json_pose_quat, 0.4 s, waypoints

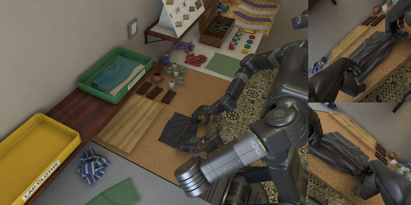R 327 -61 15, 3 3 -100, 100 9 3, 36, tips 15 22 124, 21 72 125, 4 72 125, -12 72 121, -28 74 110. L 309 134 16, 6 -4 -100, -99 11 -6, 32, tips 14 -24 124, 21 -71 125, 4 -71 125, -13 -70 121, -28 -72 109. Base. Camera 142 795 1047, 35 -60 -72, -87 -50 0
{"right": {"position": [0.327, -0.061, 0.015], "rotation": [0.001, 0.675, 0.738, 0.023], "gripper": 0.036, "thumb": [0.015, 0.022, 0.124], "index": [0.021, 0.072, 0.125], "middle": [0.004, 0.072, 0.125], "ring": [-0.012, 0.072, 0.121], "little": [-0.028, 0.074, 0.110]}, "left": {"position": [0.309, 0.134, 0.016], "rotation": [0.010, -0.665, 0.746, -0.033], "gripper": 0.032, "thumb": [0.014, -0.024, 0.124], "index": [0.021, -0.071, 0.125], "middle": [0.004, -0.071, 0.125], "ring": [-0.013, -0.070, 0.121], "little": [-0.028, -0.072, 0.109]}, "base": [0.000, 0.000, 0.000]}

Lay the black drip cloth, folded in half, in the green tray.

{"right": {"position": [0.322, -0.062, 0.012], "rotation": [0.009, 0.674, 0.738, 0.030], "gripper": 0.001, "thumb": [0.018, 0.052, 0.115], "index": [0.020, 0.057, 0.122], "middle": [0.004, 0.064, 0.123], "ring": [-0.012, 0.066, 0.121], "little": [-0.028, 0.068, 0.110]}, "left": {"position": [0.306, 0.134, 0.013], "rotation": [0.017, -0.665, 0.746, -0.039], "gripper": 0.000, "thumb": [0.018, -0.053, 0.115], "index": [0.020, -0.056, 0.122], "middle": [0.004, -0.061, 0.123], "ring": [-0.013, -0.065, 0.121], "little": [-0.028, -0.067, 0.109]}}
